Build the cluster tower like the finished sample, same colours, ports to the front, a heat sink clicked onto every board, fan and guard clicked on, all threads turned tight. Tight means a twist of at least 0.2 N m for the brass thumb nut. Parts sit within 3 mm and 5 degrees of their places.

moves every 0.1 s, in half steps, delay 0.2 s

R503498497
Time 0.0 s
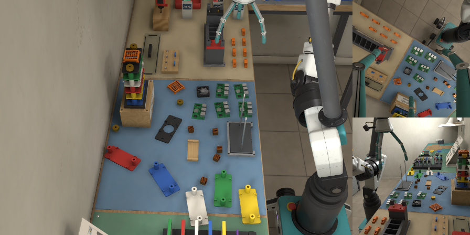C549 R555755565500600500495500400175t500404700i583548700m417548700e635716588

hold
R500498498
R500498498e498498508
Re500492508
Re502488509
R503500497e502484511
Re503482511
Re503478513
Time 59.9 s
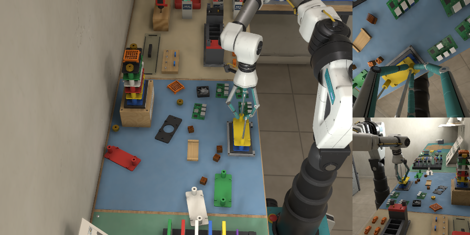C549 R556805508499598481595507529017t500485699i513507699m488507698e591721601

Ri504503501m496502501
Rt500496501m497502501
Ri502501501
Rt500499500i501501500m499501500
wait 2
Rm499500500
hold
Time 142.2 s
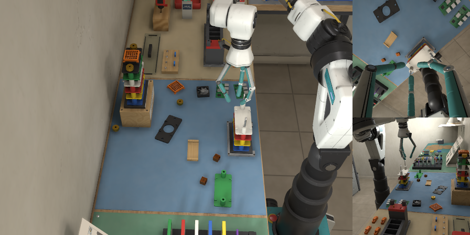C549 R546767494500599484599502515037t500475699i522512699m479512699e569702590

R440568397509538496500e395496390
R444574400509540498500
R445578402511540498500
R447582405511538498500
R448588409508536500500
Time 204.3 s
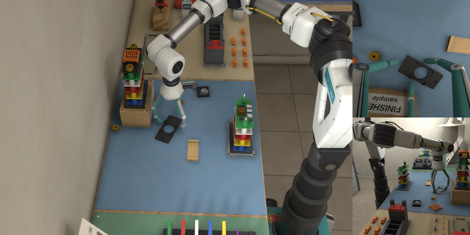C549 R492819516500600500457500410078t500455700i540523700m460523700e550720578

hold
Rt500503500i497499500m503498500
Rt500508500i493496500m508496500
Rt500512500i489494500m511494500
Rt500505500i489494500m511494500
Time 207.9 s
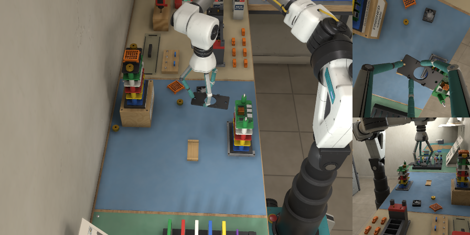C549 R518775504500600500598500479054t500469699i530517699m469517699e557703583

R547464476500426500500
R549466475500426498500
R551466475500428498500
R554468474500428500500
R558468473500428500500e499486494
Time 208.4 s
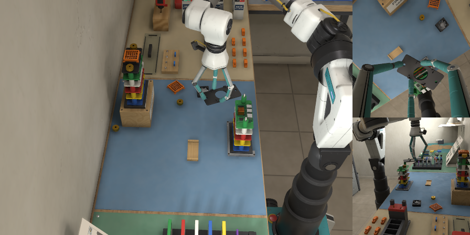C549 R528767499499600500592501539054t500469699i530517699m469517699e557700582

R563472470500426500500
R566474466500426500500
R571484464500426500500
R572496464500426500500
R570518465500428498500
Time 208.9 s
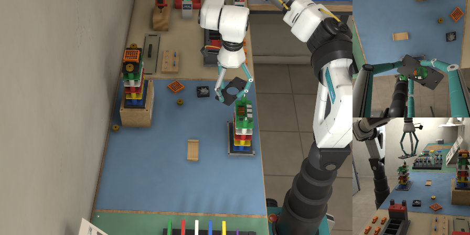C549 R540761493499600500559501581054t500469699i530517699m469517699e555697579

R563538468500430498500e475520484
R544552478500446498500e482526489
R528554486500464500500e490526498
R514538493
hold
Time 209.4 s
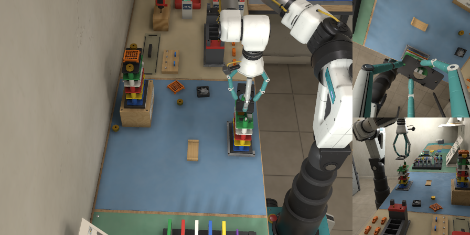C549 R553765486500600500511500599054t500469699i530517699m469517699e549699574

R503504497500498500500
hold
hold
R500504502500502500500
R497510505500506500500
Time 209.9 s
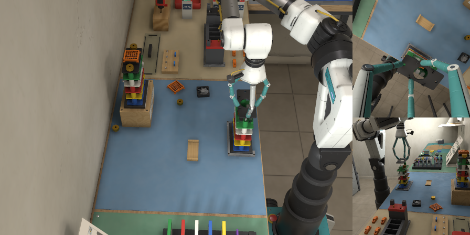C549 R555771486500600500503500600054t500469699i530517699m469517699e547701573

R497512505
hold
hold
hold
R503498497
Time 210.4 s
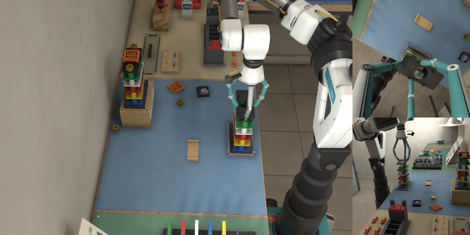C549 R554772487500600499506501600054t500469699i530517699m469517699e548702575

R503500497
R503502495
R503506497
R503508497
R502510499
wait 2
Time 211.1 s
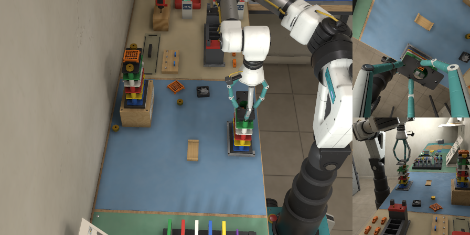C549 R554774487500600500506500600054t500469699i530517699m469517699e548703574

hold
hold
R503502497
R501504496
R503508497
R500508498
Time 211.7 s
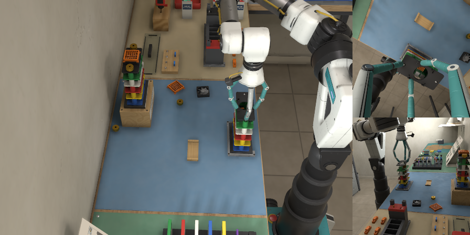C549 R554775487500600499506501600054t500469699i530517699m469517699e548704575

R502508499
R502506499
hold
hold
hold
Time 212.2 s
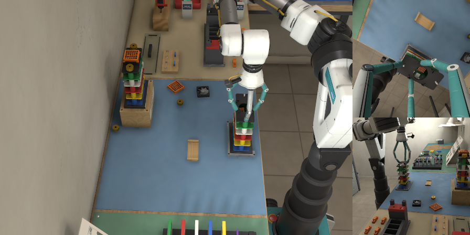C549 R554777486500600499506501600054t500469699i530517699m469517699e548705575

hold
Rt500505499i491495498m509495498
Rt500494500i501501500m500501500
Rt500487500i507505500m493505500
Rt500487500i508506500m492506500
Ri507504500
Ri503501500
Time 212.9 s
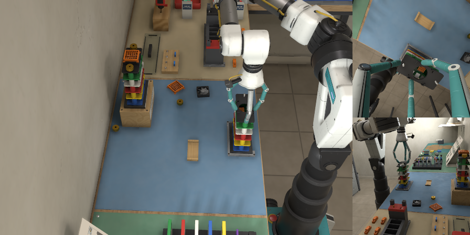C549 R554777487500600500506500600067t500459699i534520699m466520699e548705575

Ri501500500
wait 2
R500478498
R498456501500498502500t500502500i498499500m502498500
R476440521500488502500t500508500i493496500m507496500
R454444545500476500500t500512500i490494500m510494500
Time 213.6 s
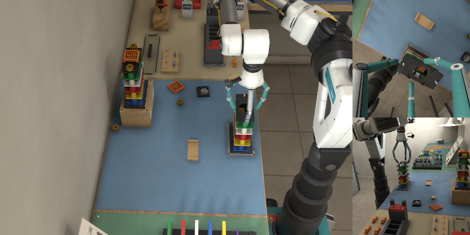C549 R554775487500600500506500600076t500455699i539522699m462522699e548705575

R428470569500464500500t500511500i490494500m510494500
R414500584500454500500t500511500i490494500m510494500e578536568
R407528589502446500500t500503500i495497499m505497499e572540561
R409542589502438500500t500512498i484491496m515491496
R409552585501432502500t500502501i498499501m502499501
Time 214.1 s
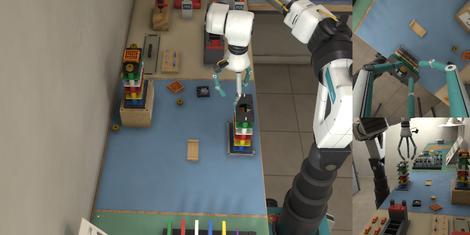C549 R541769499500600499484501599043t500472699i524514699m476514699e558706584

R412558584501428502500t500507499i492496499m508495499
R414562582501426502500t500497501i506504502m495503502
R415568580501424502500t500497501
R418572577501426502500
R420578575501428502500
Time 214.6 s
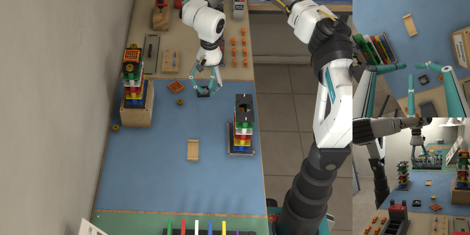C549 R522781518501600499439501579031t500477699i519511699m482510699e569714592

R425584572501434502500m499501500e513524507
R428588569501438502500e502522500
R436594561501446502500
R445596550501452502500
R463586534500466502500
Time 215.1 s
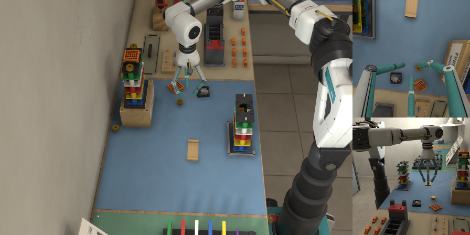C549 R505798534501600499408501540038t500475700i522513700m478513699e571720593

R479568520500478502500
R492540506
hold
hold
R502498499
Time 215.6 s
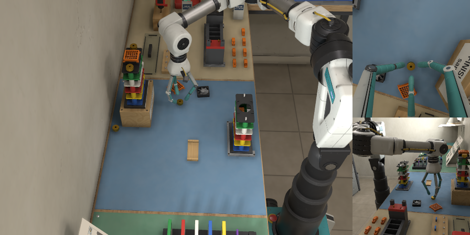C549 R499814541500600499402501521038t500475700i522513700m478513699e570725592

hold
R502500499
R503508497502500500500
R503518497
R503526495
R503526497
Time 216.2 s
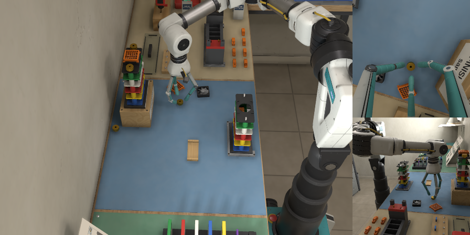C549 R499815541500600499402500521038t500475700i522513700m478513699e570726592

R503516497
hold
hold
Rt500503500i498499500m502499500
Rt500505500i496497500m507496500
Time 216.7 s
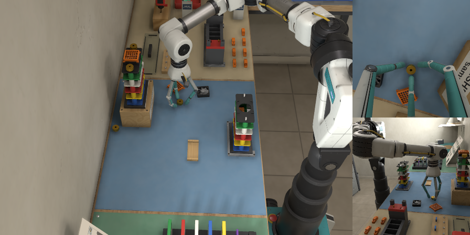C549 R499820540500600500402500521038t500475700i522513700m478513699e569727592

R502498499t500506500i496497500m508495500
Rt500505500i496497500m504498500
Rt500505500i495498500m499500500
Rt500502500i498500500m502499500
Rt500505498i494497498m507496498
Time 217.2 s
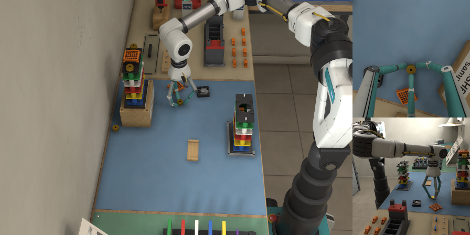C549 R499820540500600500402500521025t500481700i518510700m485509699e569727592

Rt500504498i495496498
Rt500505498i494495497m507496497
Rt500505498i492495497m508495497
Rt500506498i491495497m509495497
hold
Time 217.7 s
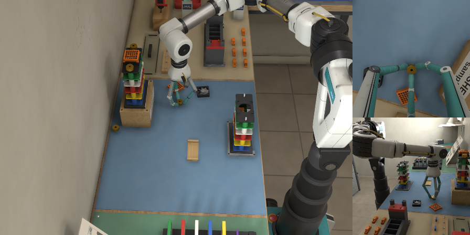C549 R499820540500600500402500521021t500484699i515509699m486508699e569727592

hold
R505478495i491494496
R510458492
R527430484t500507498m509495497
R545414474i491494497
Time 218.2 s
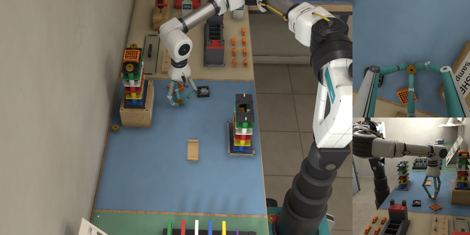C549 R499819540500600500402500521020t500484699i515508699m486508699e569727592

R560404465
R569402461i490493496m511495496e527464515
R574402458500492498500t500509498i488492496m512494496
R576402457500482498500
R579404455500466498500t500509497
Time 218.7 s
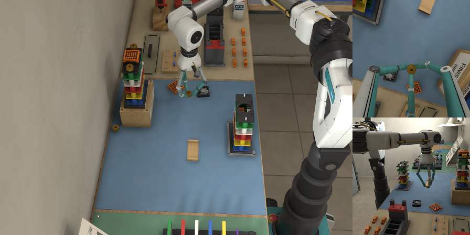C549 R509801534499600500402499520020t500484699i516508699m487508699e574722594

R579406453500454500500m511493496
R581410454500442498500
R582410452499436498500
R584412452499432498500
R586414451499430498500
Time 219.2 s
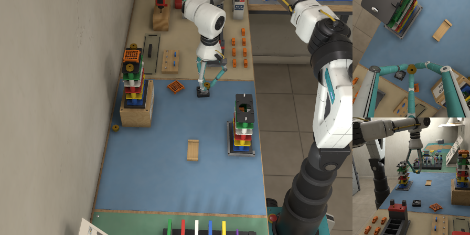C549 R526781525499600500400499491020t500484699i516508699m487508699e577716596

R588418449498432500500
R591426446498436500500e496468493
R593442446500444500500
R590462450500452498500
R569494461500466498500
